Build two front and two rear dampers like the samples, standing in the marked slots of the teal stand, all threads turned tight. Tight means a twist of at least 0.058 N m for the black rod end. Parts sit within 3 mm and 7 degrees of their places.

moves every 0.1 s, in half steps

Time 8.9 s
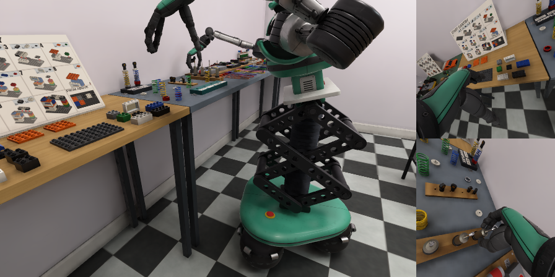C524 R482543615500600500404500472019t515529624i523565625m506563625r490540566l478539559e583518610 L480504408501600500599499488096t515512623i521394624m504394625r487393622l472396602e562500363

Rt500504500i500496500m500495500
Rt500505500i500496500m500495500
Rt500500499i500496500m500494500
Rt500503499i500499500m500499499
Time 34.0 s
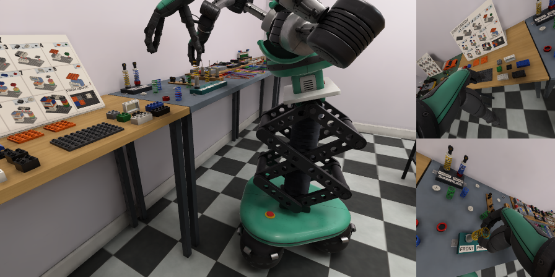C524 R489527516501600500448500585021t516529624i524565625m507565625r490542557l478541552e540460569 L480504408501600500599499488096t515512623i521394624m504394625r487393622l472396602e563500363

R500528500
R500526500501500502500
R500528500
R500528500
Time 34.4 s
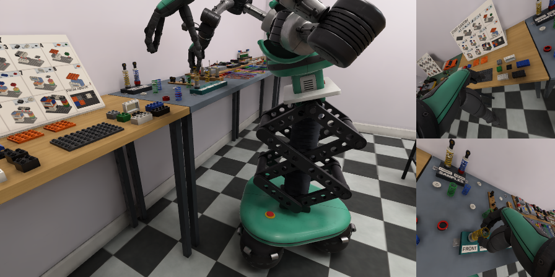C524 R489532516500600501448499585021t517529624i524565625m507565625r490542557l478541552e538461568 L480504408501600500599499488096t515512623i521394624m504394625r487393622l472396602e563500363

R501522502
R503516500t500504499i499498500
R502508499t500502500i500499500m500499500
R500504500t500499500i500501500m500501500
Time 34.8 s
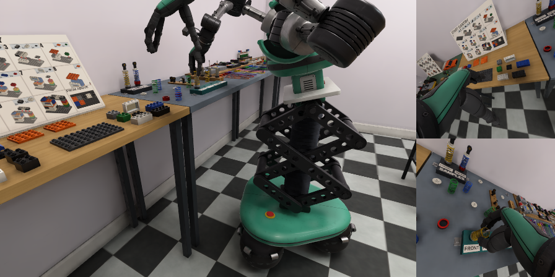C524 R489537516500600501448499585022t516529624i524565625m507565625r490542557l478541552e537463568 L480504408501600500599499488096t515512623i521394624m504394625r487393622l472396602e563500363

Rt500499500m500502500
Rt500498500i500502500m500502500
Rt500498500i500503500m500503500
Rt500494500i500506500m500506500r500499501l500499501
